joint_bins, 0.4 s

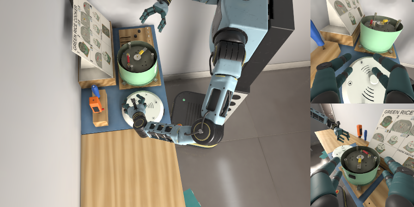R joints -12 28 2 114 88 -66 23, 427 -138 1030, 35 86 -38, 93 -37 0, 100, tips 19 -58 131, 19 58 131, -19 58 131, -19 -58 131. L joints -1 67 -34 87 146 -41 -15, 432 288 918, 42 -76 -49, -86 -51 4, 47, tips 19 32 131, 19 -32 131, -19 -31 131, -19 32 131. Torso joints 838. Base. Camera 237 772 1971, 7 -42 -90, -98 -20 2

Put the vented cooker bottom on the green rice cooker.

128 128 128 128 128 128 128 227 128 128 128 128 128 128 128 128 128 128 128 128 154 88 117 62 110 57 84 111 128 128 128 128 128 128 128 128 128 128 128 128 128 128 128 128
